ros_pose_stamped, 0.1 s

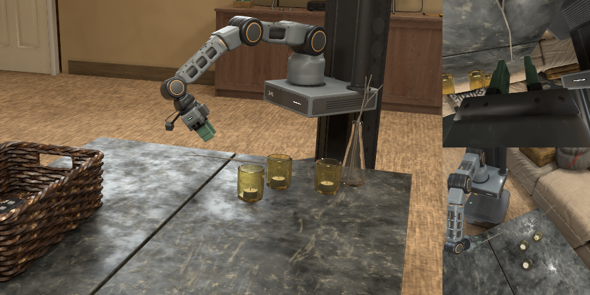R 556 159 546, -54 30 -79, -58 -81 8, 29. Camera 1446 1858 1097, -46 -84 -30, -88 48 2
pose: {position: {x: 0.5558, y: 0.1591, z: 0.5463}, orientation: {x: -0.896, y: 0.302, z: 0.320, w: 0.062}}
gripper: {position: 0.0287}

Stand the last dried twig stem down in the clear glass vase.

pose: {position: {x: 0.5611, y: 0.1549, z: 0.5388}, orientation: {x: -0.890, y: 0.292, z: 0.334, w: 0.102}}
